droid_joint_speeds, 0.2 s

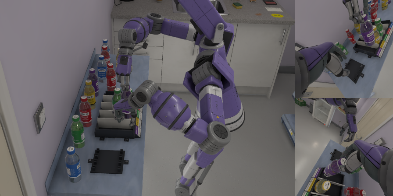R joints 107 3 -83 85 106 -61 -12, 355 208 286, -1 2 -100, -8 100 2, 24, tips 15 28 124, 24 66 125, 7 67 125, -10 44 55. L joints 142 112 -110 125 92 -78 -4, 302 400 243, 0 0 -100, -94 35 0, 39, tips 15 -20 125, 24 -74 126, 6 -74 125, -10 -40 66. Torso joints 533. Base. Camera 0 1376 1082, 18 -80 -58, -97 -23 3

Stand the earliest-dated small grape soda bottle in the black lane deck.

[-0.57, -0.11, -0.10, -0.26, 0.09, -0.06, -1.13, 0.91, 0.000, 0.000, 0.000, 0.000, 0.000, 0.000, 0.000, 0.000, 0.000, 0.000, 0.000, 0.000, -0.01, 0.00, -0.01, 0.00, -0.01, 0.01, 0.00, 0.59, 0.000, 0.000, 0.000, 0.000, 0.000, 0.000, 0.000, 0.000, 0.000, 0.000, 0.000, 0.000, 0.002, 0.000, 0.000, 0.00]
